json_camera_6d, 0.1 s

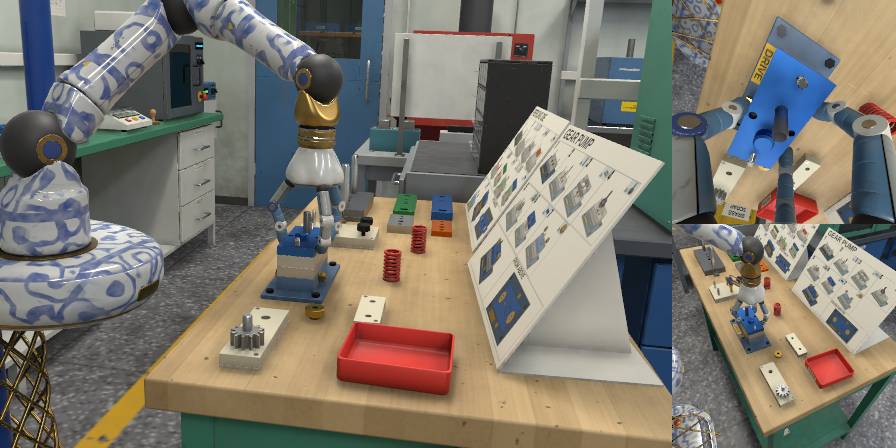R -39 22 1036, -5 96 26, 98 9 -15, 68, tips 0 -47 147, 33 22 146, -33 22 146. Base. Camera 1210, 4 -97 -25
{"arm": {"position": [-0.039, 0.022, 1.036], "rotation": [0.168, -0.247, 0.954, 0.984, 0.093, -0.149], "gripper": 0.068, "thumb": [0.000, -0.047, 0.147], "index": [0.033, 0.022, 0.146], "middle": [-0.033, 0.022, 0.146]}, "base": [0.000, 0.000, 0.000]}

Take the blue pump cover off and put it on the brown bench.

{"arm": {"position": [-0.038, 0.013, 1.033], "rotation": [0.168, -0.247, 0.954, 0.984, 0.093, -0.149], "gripper": 0.053, "thumb": [0.000, -0.032, 0.145], "index": [0.027, 0.010, 0.144], "middle": [-0.027, 0.010, 0.144]}, "base": [0.000, 0.000, 0.000]}
